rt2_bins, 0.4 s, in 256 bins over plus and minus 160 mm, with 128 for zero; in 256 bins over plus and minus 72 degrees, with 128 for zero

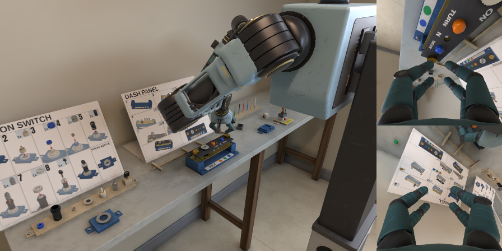R 543 -129 1162, 45 31 -84, -57 82 0, 40, tips 19 -28 131, 19 28 131, -19 28 131, -19 -28 131. L 435 -117 943, 28 -50 -82, 87 50 -1, 20, tips 19 18 131, 19 -18 131, -19 -18 131, -19 17 132. Base. Camera -203 710 1454, 65 -63 -44, -69 -72 1

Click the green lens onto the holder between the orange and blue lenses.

0 131 120 123 128 128 123 178 128 133 127 128 124 128 128 124 129 128 131 128 130 137 133 128 128 130 210 128 128 128 128 128 128 128 128 128 128 128 128 128 128 128
